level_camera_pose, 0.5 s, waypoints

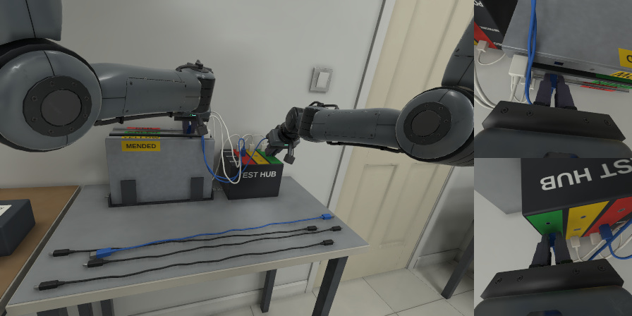R 148 254 785, -21 70 68, -96 0 -29, 14. L -134 173 700, -21 71 68, -96 0 -29, 14. Base. Camera 405, 3 35 94, 100 -10 0
R537564446479570568404500471014 L467543425479571568404500471014 B500500500

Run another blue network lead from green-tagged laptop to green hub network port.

R537563446478571567405500470024 L467543425480571567404500471024
